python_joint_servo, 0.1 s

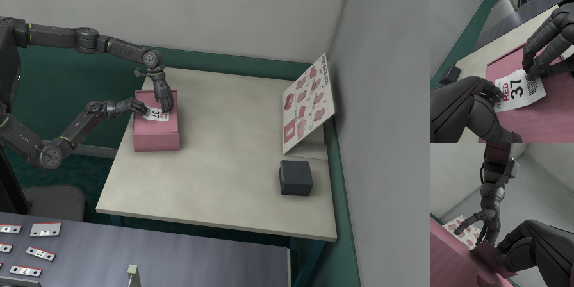R joints 25 4 -58 85 -75 -63 89, 585 20 925, 88 -10 -47, 47 -5 88, 0, tips 13 35 104, 18 44 106, 4 45 105, -11 42 101, -23 42 92. L joints 75 13 -75 43 95 -63 -46, 654 57 915, -3 8 -100, -36 93 8, 64, tips 12 -1 104, 17 -78 105, 4 -77 105, -11 -78 102, -23 -79 90. Torso joints 739. Base. Camera 616 -1285 2045, 15 69 -71, 99 -16 6
right.servo_j([0.429, 0.073, -1.004, 1.485, -1.302, -1.097, 1.549])
right.gripper.move(0.000)
right.move_thumb(0.013, 0.035, 0.104)
right.move_index(0.018, 0.044, 0.106)
right.move_middle(0.004, 0.045, 0.105)
right.move_ring(-0.011, 0.042, 0.101)
right.move_little(-0.023, 0.042, 0.092)
left.servo_j([1.306, 0.231, -1.317, 0.759, 1.651, -1.093, -0.806])
left.gripper.move(0.064)
left.move_thumb(0.012, -0.001, 0.104)
left.move_index(0.017, -0.078, 0.105)
left.move_middle(0.004, -0.077, 0.105)
left.move_ring(-0.011, -0.078, 0.102)
left.move_little(-0.023, -0.079, 0.090)
torso.move(0.739)
base.move(0.000, 0.000, 0.000)

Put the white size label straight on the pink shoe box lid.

right.servo_j([0.428, 0.073, -1.003, 1.488, -1.301, -1.097, 1.547])
right.move_thumb(0.013, 0.034, 0.104)
right.move_index(0.018, 0.046, 0.106)
right.move_middle(0.004, 0.046, 0.105)
right.move_ring(-0.011, 0.043, 0.101)
right.move_little(-0.023, 0.043, 0.092)
left.servo_j([1.306, 0.225, -1.320, 0.746, 1.651, -1.098, -0.811])
left.move_index(0.017, -0.077, 0.105)
left.move_middle(0.003, -0.078, 0.105)
left.move_little(-0.024, -0.079, 0.090)
